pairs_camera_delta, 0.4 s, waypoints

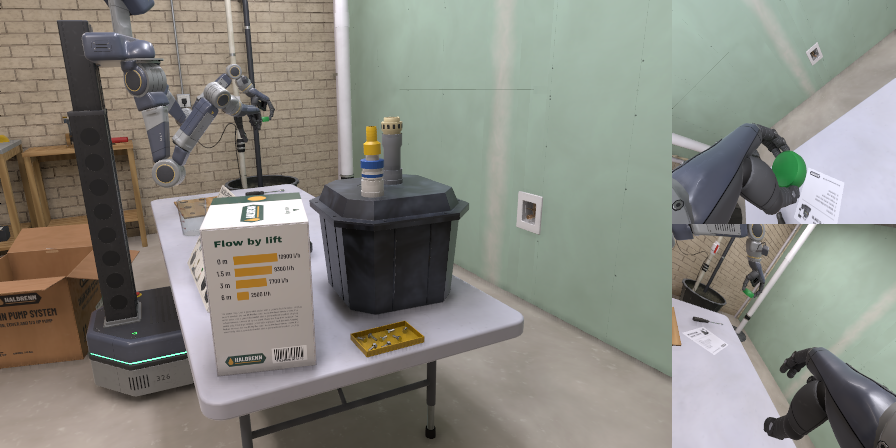R -310 -334 1805, 22 76 62, 38 -65 66, 67, tips 15 6 125, 24 88 125, 7 87 125, -10 40 66, -21 39 59. L -341 -498 2303, 4 96 28, -93 14 -35, 47, tips 13 -17 124, 24 -78 125, 6 -79 125, -10 -43 56, -22 -42 51. Base. Camera 1107, -4 -96 -28

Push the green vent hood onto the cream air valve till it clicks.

R: position x=+0 y=+0 z=+0 rotation rx=+0.0 ry=+0.0 rz=+0.1 grip=+1 thumb thumb_x=+1 thumb_y=-1 thumb_z=-1 index index_x=+0 index_y=+0 index_z=+1 middle middle_x=-1 middle_y=+0 middle_z=+0 ring ring_x=+0 ring_y=+0 ring_z=+0 little little_x=+0 little_y=+0 little_z=+0 | L: position x=+99 y=-69 z=-90 rotation rx=+0.7 ry=+10.4 rz=+2.6 grip=-14 thumb thumb_x=+4 thumb_y=-42 thumb_z=-15 index index_x=-2 index_y=+23 index_z=-5 middle middle_x=+0 middle_y=+21 middle_z=-6 ring ring_x=+0 ring_y=+0 ring_z=+0 little little_x=+0 little_y=+0 little_z=+0 | base forward=+0 left=+0 turn_left=+0.0
